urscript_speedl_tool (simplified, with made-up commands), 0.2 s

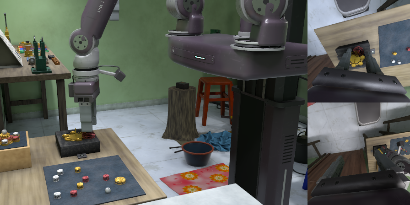R -140 30 1117, 0 100 0, 40 0 -92, 94. L -176 309 886, 0 100 0, -3 0 -100, 45. Base. Camera 1180, 0 27 96, 100 0 0

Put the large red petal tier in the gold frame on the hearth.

right: speedl(in_tool([0.000, 0.000, 0.000, 0.00, 0.00, 0.00]), a=5)
right: rq_move(0)
left: speedl(in_tool([0.002, -0.001, 0.011, -0.01, -0.01, 0.17]), a=5)
left: rq_move(134)
set_base([0.000, 0.000, 0.00])
